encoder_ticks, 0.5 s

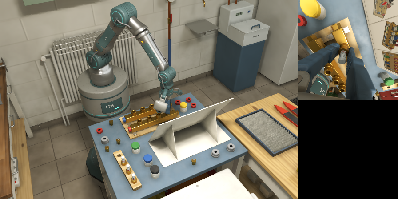R joints -28 33 110 -1 37 159, 486 240 950, 0 -1 -100, 77 -64 1, 26. Torso joints 226. Base. Camera 1512 -313 1973, -72 31 -63, 43 90 -5
1729,2419,3298,2039,2473,3853,26,226,0,0,2048

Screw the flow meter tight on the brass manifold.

1729,2420,3295,2043,2477,3858,41,226,0,0,2048
